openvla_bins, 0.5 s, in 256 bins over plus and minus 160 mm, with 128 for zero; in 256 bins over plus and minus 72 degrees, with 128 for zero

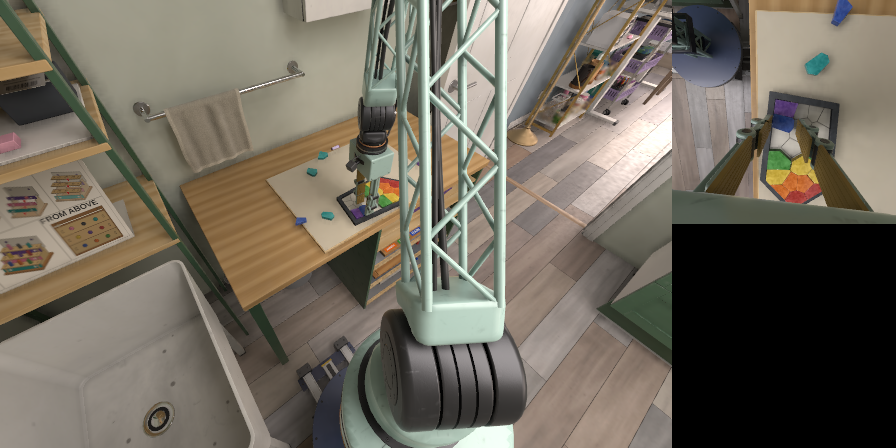R 102 -74 989, 0 63 78, -49 -68 55, 49. Base. Camera 784, 0 -63 -77

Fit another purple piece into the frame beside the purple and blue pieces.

105 53 175 124 152 156 64 128 128 128
